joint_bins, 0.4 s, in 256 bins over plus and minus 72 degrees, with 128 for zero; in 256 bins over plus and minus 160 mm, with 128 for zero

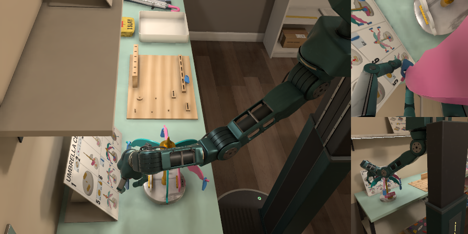R joints -23 53 55 -45 -92 -100, 663 149 152, 18 -3 -98, -46 88 -11, 38, tips 0 -29 152, 23 13 152, -23 13 152. Torso joints 693. Base. Camera 612 806 1183, -10 -68 -72, -100 6 7

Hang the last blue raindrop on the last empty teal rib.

128 130 139 127 119 119 72 128 127 128 128 128 128 128 128 128 128 128 128 128
